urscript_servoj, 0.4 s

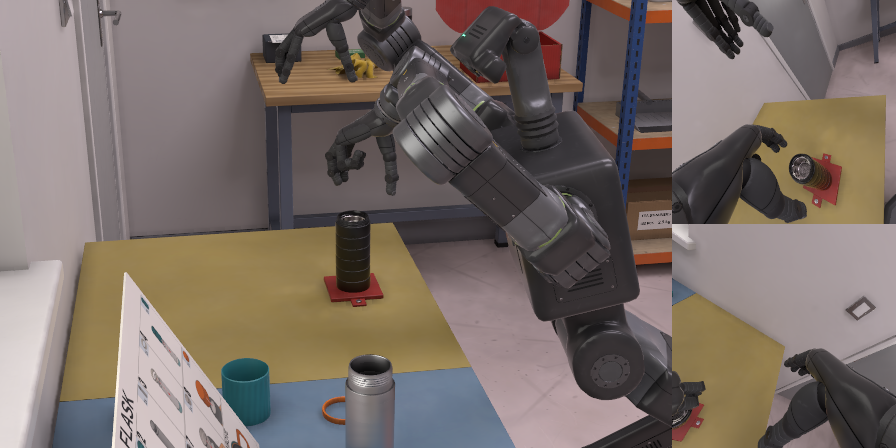R joints 140 34 -63 98 -88 116 -116, 447 -141 345, 0 0 -100, 100 0 0, 96, tips 15 -12 123, 21 106 124, 4 106 125, -13 107 122, -28 104 102. L joints 152 30 -91 124 103 -68 65, 369 -6 202, 0 0 -100, -83 56 -1, 81, tips 15 1 124, 24 -94 126, 6 -95 126, -10 -41 65, -22 -39 59. Torso joints 125. Base. Camera 425 1617 794, 0 -93 -38, -100 1 0
servoj([2.4397, 0.5930, -1.1026, 1.7114, -1.5410, 2.0171, -2.0246]) # right
rq_move(0) # right
set_thumb([0.015, -0.012, 0.123]) # right
set_index([0.021, 0.106, 0.124]) # right
set_middle([0.004, 0.106, 0.125]) # right
set_ring([-0.013, 0.107, 0.122]) # right
set_little([-0.028, 0.104, 0.102]) # right
servoj([2.6511, 0.5235, -1.5877, 2.1581, 1.7930, -1.1942, 1.1427]) # left
rq_move(41) # left
set_thumb([0.015, 0.001, 0.124]) # left
set_index([0.024, -0.094, 0.126]) # left
set_middle([0.006, -0.095, 0.126]) # left
set_ring([-0.010, -0.041, 0.065]) # left
set_little([-0.022, -0.039, 0.059]) # left
set_torso([0.125])
set_base([0.000, 0.000, 0.0000])

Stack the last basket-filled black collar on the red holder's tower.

servoj([2.4382, 0.5930, -1.1035, 1.7112, -1.5421, 2.0161, -2.0255]) # right
servoj([2.6480, 0.5622, -1.5134, 2.1837, 1.8363, -1.2584, 1.1428]) # left
rq_move(42) # left
set_thumb([0.015, 0.001, 0.125]) # left
set_index([0.024, -0.094, 0.125]) # left
set_ring([-0.010, -0.041, 0.066]) # left
set_little([-0.021, -0.039, 0.059]) # left
set_base([0.000, 0.000, -0.0002])
